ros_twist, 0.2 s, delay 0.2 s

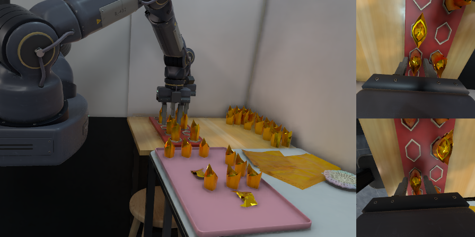R 459 170 52, 0 1 -100, 100 0 0, 42. L 524 313 51, 0 1 -100, -100 -2 0, 42. Base. Camera 201 -862 322, 26 94 -24, 97 -25 8

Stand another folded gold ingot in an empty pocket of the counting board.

right_twist: {linear: {x: -0.001, y: -0.085, z: 0.154}, angular: {x: -0.01, y: -0.04, z: -0.04}}
right_gripper: {position: 0.042}
left_twist: {linear: {x: 0.009, y: -0.086, z: 0.156}, angular: {x: 0.00, y: 0.00, z: 0.00}}
left_gripper: {position: 0.042}
cmd_vel: {linear: {x: 0.000, y: 0.000}, angular: {z: 0.00}}
